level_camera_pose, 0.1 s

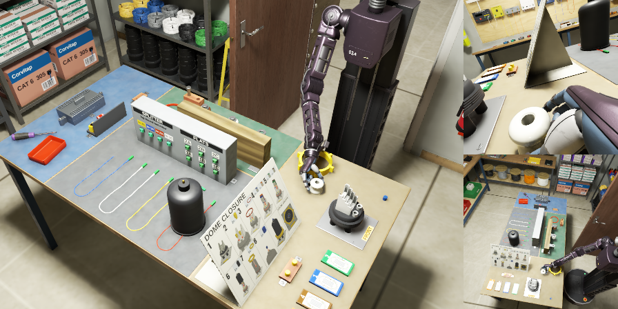R 341 1302 1165, 41 58 -71, -86 0 -50, 40, tips 13 3 105, 13 76 105, 5 37 62, -8 34 55, -18 33 50. Base. Camera 1331, 0 70 72, 100 0 0
R585826541541558429414500450040t500500500i500500500m500500500r500500500l500500500 B500500500

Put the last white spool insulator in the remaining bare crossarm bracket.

R585826541541558429414500450041l501500499
